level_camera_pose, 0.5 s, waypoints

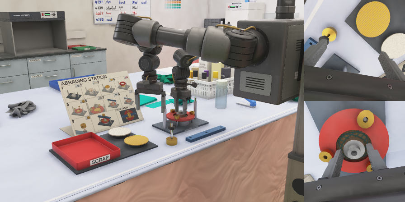R 144 515 1599, 0 100 0, 62 0 -78, 50. L -14 424 1361, 0 100 0, -93 0 37, 110. Base. Camera 596, 0 28 96, 100 2 0
R536629650500600500562500422050 L497606590500600500407500537110 B500500500

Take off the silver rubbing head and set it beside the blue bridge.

R536629650500600500562500422013
